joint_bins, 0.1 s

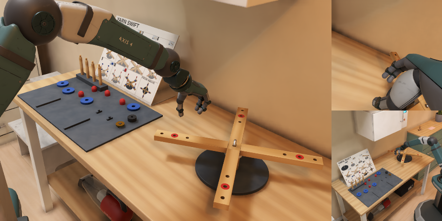R joints 73 34 90 18 18, 278 -624 136, 20 1 -98, 5 -100 0, 46, tips 15 16 124, 23 77 125, 6 78 125. Torso joints 474. Base. Camera -530 -191 655, 80 -34 -49, -39 -92 1

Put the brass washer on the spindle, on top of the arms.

123 131 124 132 119 122 128 128 128 128 128 128 128 128 128 128 128 128 128
